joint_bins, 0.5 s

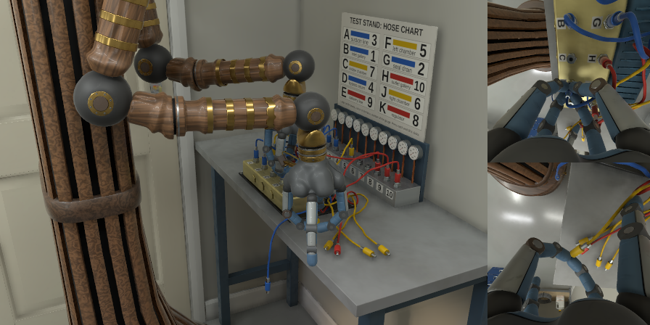R joints 8 -27 6 115 1 -84 21, 331 -335 900, 6 -4 -100, 82 -57 7, 0, tips 0 -8 162, 129 0 171, 0 9 162, -115 0 177. L joints -35 1 -6 96 6 -104 -93, 385 -63 940, -16 1 -99, 70 70 -11, 8, tips 0 14 177, 12 1 178, 0 -14 178, -15 0 178. Torso joints 678. Camera -202 -1204 1485, 35 86 -38, 92 -39 -3

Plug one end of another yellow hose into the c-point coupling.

128 128 128 128 128 128 128 0 128 128 128 128 128 128 128 128 128 128 128 128 128 128 128 125 128 131 128 0 128 128 128 128 128 128 128 128 128 128 128 128 128
